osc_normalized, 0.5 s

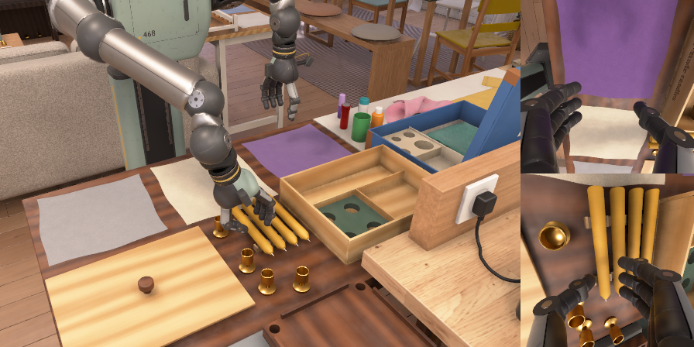R 728 -94 863, 3 37 -93, 5 93 37, 30, tips 0 -25 145, 23 23 146, 0 23 146, -23 23 146. L 460 175 955, 0 -1 -100, 100 -6 0, 70, tips 0 45 145, 23 -42 147, 0 -42 147, -23 -42 147. Base. Camera 1393 -515 1505, -70 46 -55, 55 83 0

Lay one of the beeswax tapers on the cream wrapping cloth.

[-0.011, -0.002, -0.045, 0.000, 0.000, 0.000, 0.53, 0.000, 0.000, 0.000, 0.000, 0.000, 0.000, 0.000, 0.000, 0.000, 0.000, 0.000, 0.000, 0.000, 0.000, 0.000, 0.000, 0.000, 0.000, -0.11, 0.000, 0.000, 0.000, 0.000, 0.000, 0.000, 0.000, 0.000, 0.000, 0.000, 0.000, 0.000, 0.000, 0.000, 0.000]
